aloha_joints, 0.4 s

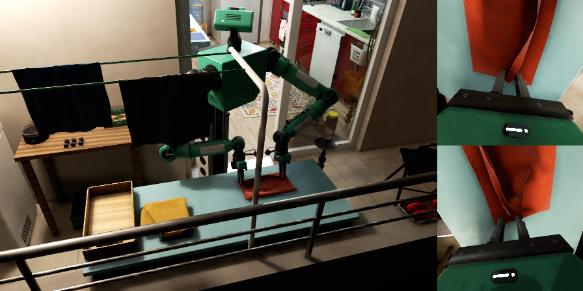R joints -10 27 -42 128 -7 -95 -18, 334 -177 829, 32 -14 -94, 85 -40 35, 26. L joints 62 28 -111 112 31 -65 -11, 438 42 827, 32 -15 -94, -85 40 -35, 24. Torso joints 770. Base. Camera 1280 -1139 2013, -62 53 -58, 64 77 1
[1.088, 0.482, -1.939, 1.957, 0.536, -1.142, -0.197, 0.21, -0.171, 0.480, -0.725, 2.227, -0.116, -1.654, -0.317, 0.24, 0.770, 0.000, 0.000, 0.000]

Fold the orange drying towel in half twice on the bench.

[1.149, 0.470, -1.920, 1.959, 0.729, -1.178, -0.276, 0.41, -0.131, 0.456, -0.664, 2.270, 0.029, -1.785, -0.360, 0.45, 0.770, 0.000, 0.000, 0.000]
